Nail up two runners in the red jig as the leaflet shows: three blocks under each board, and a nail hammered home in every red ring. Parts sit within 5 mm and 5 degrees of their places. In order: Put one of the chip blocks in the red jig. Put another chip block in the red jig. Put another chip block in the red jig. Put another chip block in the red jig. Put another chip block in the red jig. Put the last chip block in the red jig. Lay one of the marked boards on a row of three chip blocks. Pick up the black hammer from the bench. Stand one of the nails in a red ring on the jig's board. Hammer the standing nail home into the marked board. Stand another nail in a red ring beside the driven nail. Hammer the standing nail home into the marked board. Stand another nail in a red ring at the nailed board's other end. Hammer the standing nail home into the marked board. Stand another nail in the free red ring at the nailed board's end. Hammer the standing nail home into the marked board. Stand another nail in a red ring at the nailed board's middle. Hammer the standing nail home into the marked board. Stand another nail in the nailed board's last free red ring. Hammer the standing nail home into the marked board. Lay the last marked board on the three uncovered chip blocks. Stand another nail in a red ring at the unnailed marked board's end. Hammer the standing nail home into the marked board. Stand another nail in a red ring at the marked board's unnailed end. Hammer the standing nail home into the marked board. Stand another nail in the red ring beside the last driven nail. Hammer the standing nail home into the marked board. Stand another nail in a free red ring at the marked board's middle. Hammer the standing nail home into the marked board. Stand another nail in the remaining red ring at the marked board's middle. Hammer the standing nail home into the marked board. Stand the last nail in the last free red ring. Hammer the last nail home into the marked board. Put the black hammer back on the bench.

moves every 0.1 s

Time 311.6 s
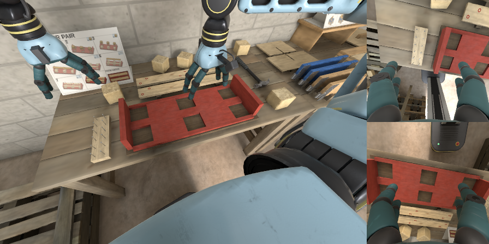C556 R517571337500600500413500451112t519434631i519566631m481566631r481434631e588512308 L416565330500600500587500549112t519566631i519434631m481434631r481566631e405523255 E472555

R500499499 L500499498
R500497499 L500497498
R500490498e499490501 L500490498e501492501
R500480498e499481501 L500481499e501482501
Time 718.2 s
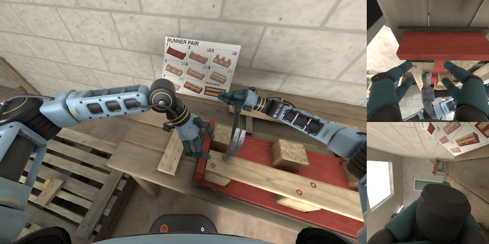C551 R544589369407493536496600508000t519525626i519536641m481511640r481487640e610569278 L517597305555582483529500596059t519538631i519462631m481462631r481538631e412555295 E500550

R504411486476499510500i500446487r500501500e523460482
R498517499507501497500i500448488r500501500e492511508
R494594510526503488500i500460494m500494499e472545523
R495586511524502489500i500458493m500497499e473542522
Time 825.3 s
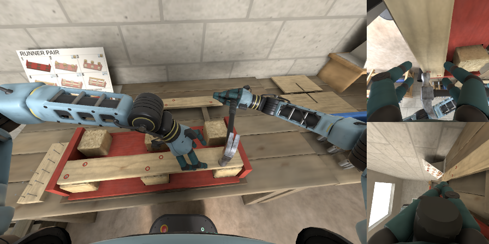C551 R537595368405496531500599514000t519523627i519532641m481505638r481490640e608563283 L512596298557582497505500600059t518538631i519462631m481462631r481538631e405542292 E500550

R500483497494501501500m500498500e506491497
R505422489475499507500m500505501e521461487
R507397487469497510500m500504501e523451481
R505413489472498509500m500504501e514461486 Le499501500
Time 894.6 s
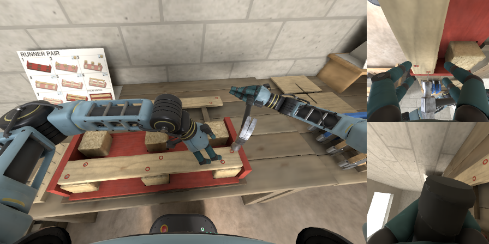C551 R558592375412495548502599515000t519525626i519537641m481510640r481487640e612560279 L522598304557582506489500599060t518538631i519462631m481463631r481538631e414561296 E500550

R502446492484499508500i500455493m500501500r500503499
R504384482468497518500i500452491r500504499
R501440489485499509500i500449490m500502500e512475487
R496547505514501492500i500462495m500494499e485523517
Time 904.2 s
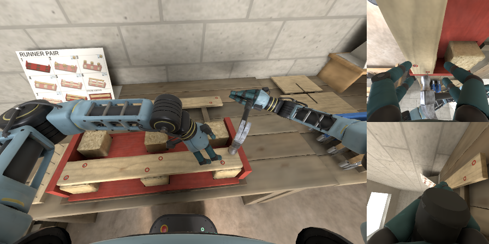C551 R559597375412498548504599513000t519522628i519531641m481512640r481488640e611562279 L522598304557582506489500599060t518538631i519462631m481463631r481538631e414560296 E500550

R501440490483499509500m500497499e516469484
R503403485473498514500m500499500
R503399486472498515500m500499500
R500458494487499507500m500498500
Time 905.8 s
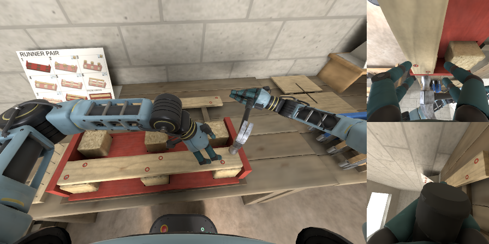C551 R559596374412498547504599513000t519522628i519531641m481513640r481488640e612560279 L522598304557582506489500599060t518538631i519462631m481463631r481538631e414560296 E500550

R500466494490500505500i500440480m500495499
R502413487476498512500i500438478m500497499
R504396486472498516500m500499500e520456474 Le499500500
R502425489478498512500e512469482
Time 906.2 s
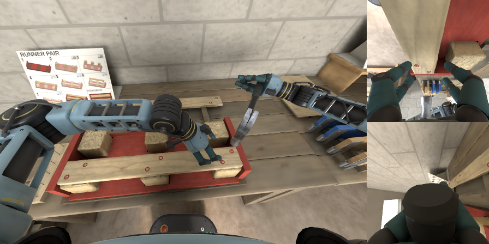C551 R560571371412498547492599490000t519522628i519531641m481517641r481489640e617552273 L522598304557582507489500599060t518538631i519462631m481463631r481538631e414560297 E500550

R497515501502500498500i500452488m500492499e495504507 Le500500500
R494599511527503484500i500450487m500494499e477543530
R494611511531503482500i500448485e473550533
R496565506517503490500i500445484m500496499
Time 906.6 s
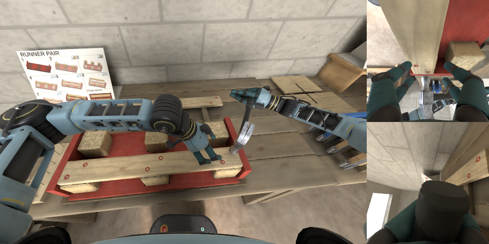C551 R559596374412498547504599513000t519523627i519532641m481512640r481489640e613560278 L522598304557582506489500599060t518538631i519462631m481463631r481538631e414560296 E500550

R503496502493501501500i500442482m500496499
R508453500477500508500i500440481m500499500
R509449501478500508500
Ri500437478
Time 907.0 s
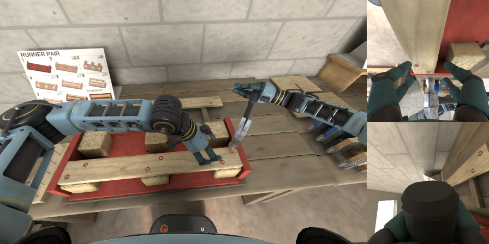C551 R561585375412501547498600494000t519523627i519532641m481516641r481489640e614556278 L522598304557582507489500599060t518538631i519462631m481463631r481538631e414560297 E500550

R501488501494500502500i500439480m500496499
R500496500495499501500i500437478
Ri500439480m500493499
R498497498495500501500i500438478m500494499
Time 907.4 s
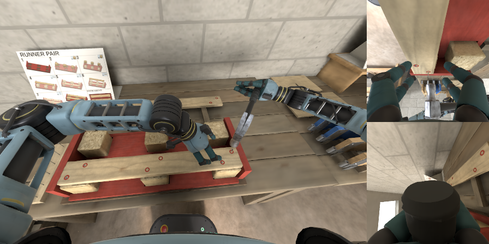C551 R562584375412502547498600492000t519522627i519532641m481518641r481489640e614555277 L522598304557582506489500599060t518538631i519462631m481463631r481538631e414560297 E500550

Ri500440480m500493499
Ri500437478m500491499
R499493498495500502500m500491499
R495458493491499508500m500489498
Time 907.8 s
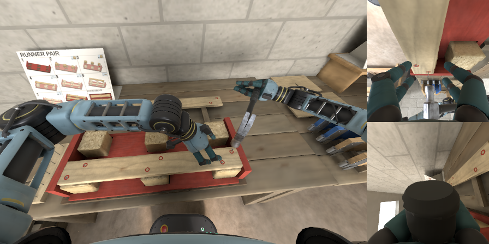C551 R562583375412501547497600492000t519522628i519531641m481518641r481489640e615555277 L522598304557582506489500599060t518538631i519462631m481463631r481538631e414560297 E500550

R491426488489499514500m500484497e511477484 Le500501500
R488481494506500504500m500483496e501499499 Le500502500
R488574504527502488500e478538526
R492610510531503483500m500490497e469553534
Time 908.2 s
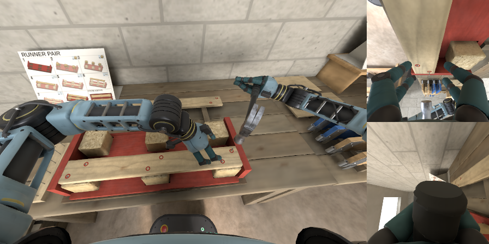C551 R559578375412494547494600501000t519522628i519531641m481504638r481489640e615554278 L522598304557582507489500599060t518538631i519462631m481463631r481538631e415560298 E500550

R496572507
R500472497490500505500m500499500
R504387485467498517500m500506502e528447469 Le500499500
R502420487479499511500e519463479
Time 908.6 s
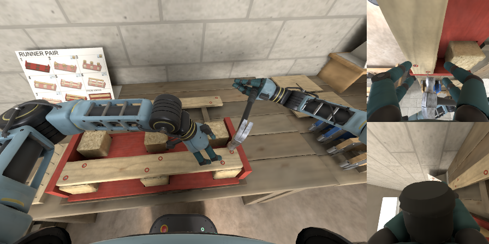C551 R559574373412493547491600497000t519521628i519530641m481514640r481489640e614555277 L522598303557582506489500599060t518538631i519462631m481463631r481538631e414560296 E500550

R498529500510501494500i500450487m500502501e489516512
R494599509525502484500i500463493e471548531
R495584510521502487500i500460492e475541525
R499493500497501501500i500456491m500498499e503496499
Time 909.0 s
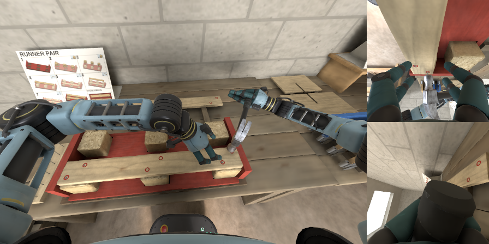C551 R558596375412494547501599515000t519524626i519535641m481511640r481488640e610563281 L522598304557582506489500599060t518538631i519462631m481463631r481538631e414560296 E500550

R504398487471498515500i500455492m500501500e526452473 Le500500500
R504404486475498514500i500449489m500500499e523457475
R499505497504501498500m500498500e496506506
R494589508524503485500i500459493m500496500e473544530
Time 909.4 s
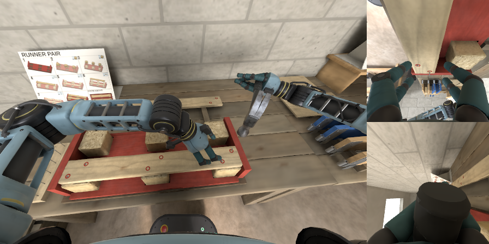C551 R559580375412494547495600502000t519524626i519534641m481512640r481489640e616553277 L522598304557582507489499599060t518538631i519462631m481463631r481538631e415560299 E500550

R495591511524503486500i500457492m500497500e473545528
R499515502503501498500i500454491e496508505
R503415490476498513500m500498500e523458478
R504393485471498516500i500448488m500501500
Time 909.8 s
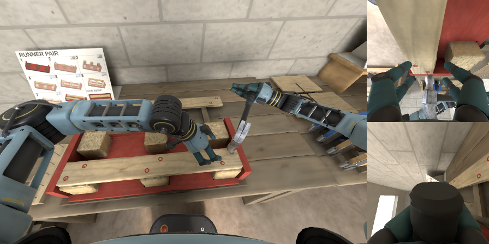C551 R559580374412494547494600501000t519524627i519534641m481518641r481489640e613558278 L522598303557582506489500599060t518538631i519462631m481463631r481538631e414560296 E500550

R499481494497500501500m500499500
R495578506521503487500i500459493m500493499e476541527
R494597511525503485500m500496499e471549531
R498539505509502495500i500454491e489519512
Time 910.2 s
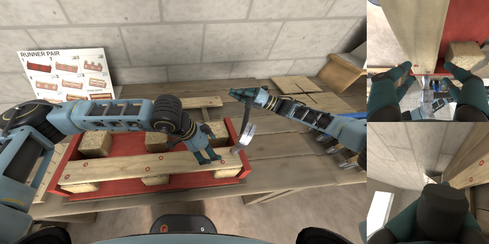C551 R558595376412494547501599516000t519525626i519535641m481512640r481489640e610562281 L522598304557582506489500599060t518538631i519462631m481463631r481538631e414560296 E500550

R502436493480499510500i500453491m500498499e519469482
R504388484468498517500i500448488e528448470 Le501501500
R501459492491500505500m500499500e509482492
R495564505518502489500i500460494m500496500e478533523
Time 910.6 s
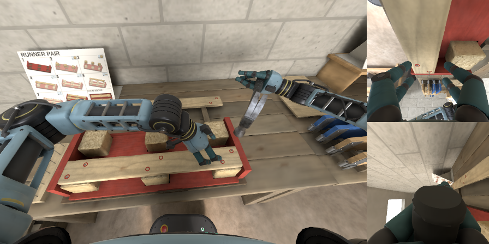C551 R559575375412494547492600498000t519524626i519534641m481513640r481489640e617552276 L522597304557582507489499599060t518538631i519462631m481463631r481538631e415560298 E500550

R494602511526502484500i500459494m500495499e469551531
R496555507514501492500i500454491e482528517
R502452495486500508500i500450490m500498500e515474486
R504383485467498517500i500447488e530444468 Le500499500
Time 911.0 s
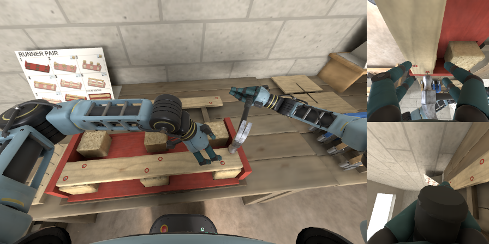C551 R559586375412494547496600505000t519524626i519535641m481512640r481489640e610560280 L522598303557582506489500599060t518538631i519462631m481463631r481538631e414560296 E500550

R502437490485500508500i500445487e516471483
R496546503515502492500i500455491m500495499e483527518
R494601510526503484500i500458493m500495499e470551532
R496572509e478538521
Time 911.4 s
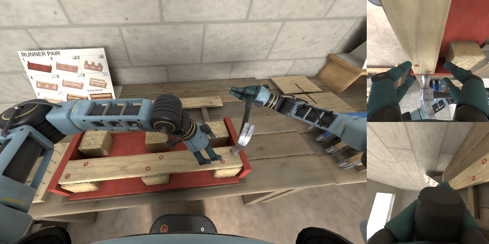C551 R559594376412494547501599514000t519524626i519535641m481512640r481489640e611560281 L522598304557582507489500599060t518538631i519462631m481463631r481538631e414560297 E500550

R500471498492500504500i500452490m500498499e509485493
R504386486468498517500i500448489e529446470 Le500499500
R503418487479499512500i500446487m500499500e520463479 Le501503500
R498528500510501495500i500448488m500498500e488518513
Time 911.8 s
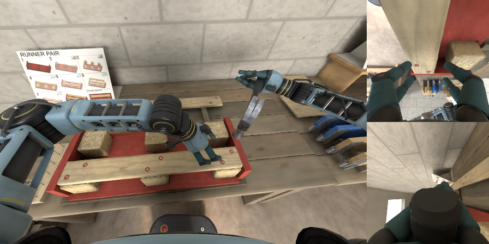C551 R560571374412493547490599495000t519523627i519534641m481516640r481489640e616551275 L522598304557582507489500599060t518538631i519462631m481463631r481538631e414560297 E500550

R494598509525502484500i500456491e470549531
R495583510522502487500i500453490m500497500e474544525
R499492500497501501500i500450489e503497499
R504397488471498516500e527451473 Le500499500
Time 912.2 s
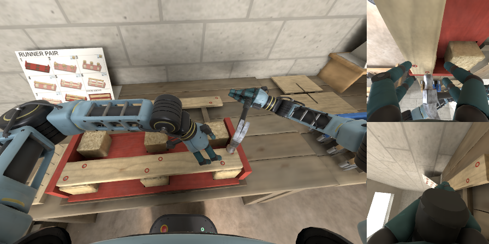C551 R558591376412494547498600509000t519524626i519535641m481511640r481489640e609563281 L522598303557582506489500599060t518538631i519462631m481463631r481538631e414561295 E500550

R503403486475498514500i500445486e524456477
R499506497504501498500i500449489m500499500e496506505
R494591508523503485500i500460493m500494499e472545530
R495592511524502486500i500460494m500497499e470545529
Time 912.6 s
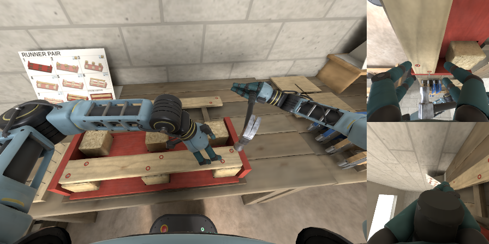C551 R559586377412494547498600508000t519524626i519535641m481513640r481489640e612558282 L522598304557582507489500599060t518538631i519462631m481463631r481538631e415560298 E500550

R498515502503501498500i500453491e496508506
R503414490476499513500i500450490e525456477
R504393485471499516500i500447488m500499500
R500482495497501501500i500445487m500498500
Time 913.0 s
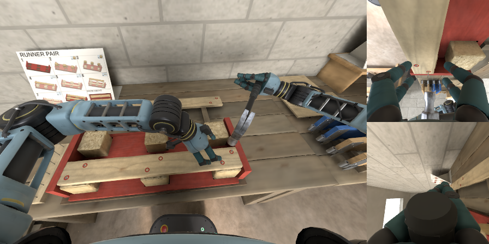C551 R560572374412493547490599495000t519524626i519534641m481516640r481489640e615553277 L522598304557582507489500599060t518538631i519462631m481463631r481538631e414560297 E500550

R494579507521502487500i500457492m500495500
R494598511525502485500i500454491m500495499
R498553504510501493500i500451490m500498500e485524512
R504489491485501503500i500448488e512484490
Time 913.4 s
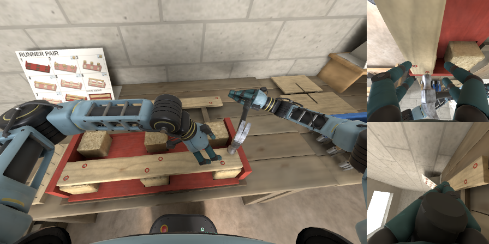C551 R559597376412495547501599513000t519524626i519535641m481510640r481488640e608564282 L522598303557582506489500599060t518538631i519462631m481463631r481538631e414560296 E500550

R507459483472500507500i500449489e522464481
R506461485476500506500i500443485e517470485
R503479493i500444486m500501500e506485495
R500494499i500439482m500495499e500496501
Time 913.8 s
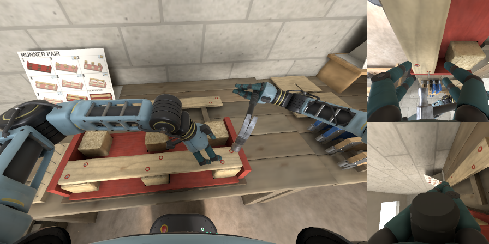C551 R561586374412501547496600491000t519524626i519534641m481518641r481489640e615555278 L522598304557582507489500599060t518538631i519462631m481463631r481538631e414560297 E500550

Ri500437480m500495499
Ri500437479m500492499
R498481498495500504500i500436478m500488498
R499435498491499513500m500486497
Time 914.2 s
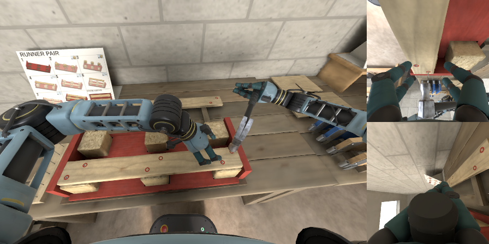C551 R561584373412499547495600492000t519523627i519532641m481518641r481490640e615554277 L522598304557582507489500599060t518538631i519462631m481463631r481538631e414560297 E500550

R498421500494499515500i500439480m500489498
R495491507511500503500i500437478m500487497e491510512
R493582512529502487500i500439480m500488497e468546536
R494605512530503484500i500437478e463552537
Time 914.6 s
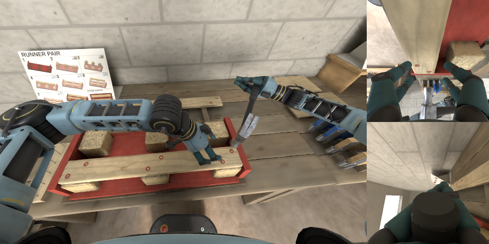C551 R560585377412490546495599511000t519523627i519532641m481507638r481490640e613556280 L522598304557582507489500599060t518538631i519462631m481462631r481538631e415560298 E500550

R496561506516503491500i500439480m500492498e479531519
R500464494488500506500i500437478m500499500e514480488
R504385484466498518500i500439480m500504501e534445466 Le500500500
R503418487477498512500i500437478m500507502e523461476
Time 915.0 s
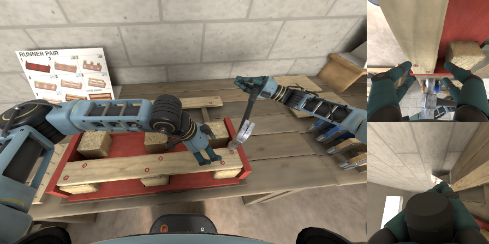C551 R561572375412489547487599499000t519522628i519531641m481513640r481489640e613556279 L522598303557582506489500599060t518538631i519462631m481463631r481538631e414560296 E500550

R498523500506501496500i500448486m500502501e490513511
R494601510525503483500i500451488m500501501e466551535
R495590511523503486500i500451488m500499500e469547528 Le501503501
R498514501503501498500i500446485m500499500e496507505
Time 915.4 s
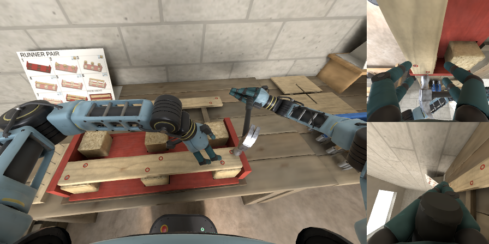C551 R560595377412490545497598517000t519523627i519533641m481512640r481489640e607564283 L522598304557582506489500599060t518538631i519462631m481463631r481538631e414560296 E500550

R502419489477499512500i500443483m500498499e527459476 Le499503500
R503387484469498517500i500441482e533447468
R500467493492501504500m500499500e509486493
R496570507519503488500i500438478m500495500e475537524
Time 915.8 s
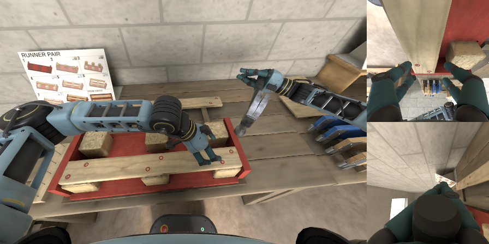C551 R561574376412489547488599500000t519522627i519532641m481514640r481489640e616552278 L522598304558582507489500599060t518538631i519462631m481463631r481538631e415561298 E500550

R495603512527503483500i500439480m500496500e465553535
R497560507515502491500i500438478m500497499e478532520
R500465495489500506500i500439480e513481491
R504387485468498517500i500437478e534444468 Le499500500
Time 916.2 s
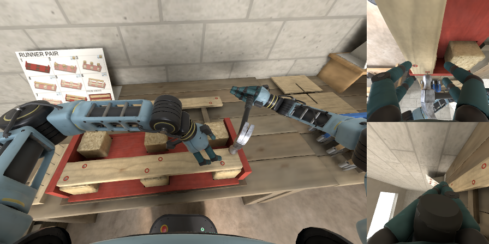C551 R560587377412490546493599509000t519522627i519532641m481511640r481489640e608562282 L522598303557582506489500599060t518538631i519462631m481463631r481538631e414560296 E500550

R503412487477498513500i500439480
R498514499505501497500i500442481m500498500
R494598510525503484500i500452488e466549534
R495593511524503485500i500449486m500497500e467548531
